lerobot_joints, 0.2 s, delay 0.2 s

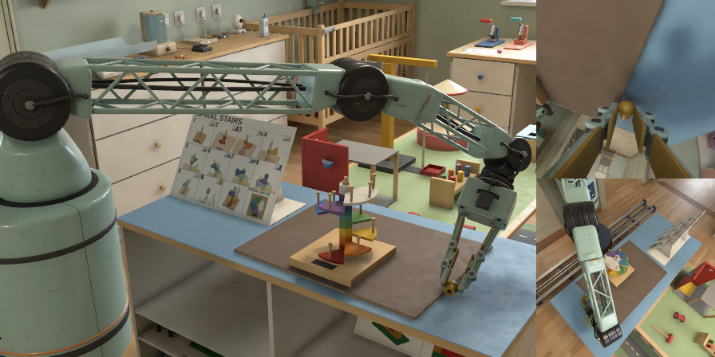R joints 31 92 31 -20 99 -39, 700 -543 41, -72 3 -70, 13 -97 -18, 28. Torso joints 245. Camera -590 -1068 839, 71 60 -37, 63 -78 -4
{"j1.pos": 31.2, "j2.pos": 92.2, "j3.pos": 30.6, "j4.pos": -20.5, "j5.pos": 98.8, "j6.pos": -38.6, "grip.pos": 16, "t1.pos": 245.0}

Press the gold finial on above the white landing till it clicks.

{"j1.pos": 30.1, "j2.pos": 80.5, "j3.pos": 53.2, "j4.pos": -23.1, "j5.pos": 79.1, "j6.pos": -33.9, "grip.pos": 0, "t1.pos": 245.1}
